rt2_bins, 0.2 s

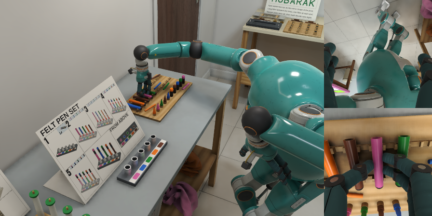R 564 -415 34, -3 -5 -100, -54 -84 6, 11, tips 0 -14 145, 12 14 146, -12 14 146. L 248 320 210, -34 -24 -91, 60 -80 -1, 126, tips 0 75 145, 12 -74 147, -12 -74 147. Base. Camera 628 976 888, -9 -82 -56, -99 11 0

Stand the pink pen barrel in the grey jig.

0 128 128 128 128 128 128 255 128 129 128 128 127 128 128 127 128 128 128 128 128 128 128 0 128 128 128 128 128 128 128 128 128 128 128 128
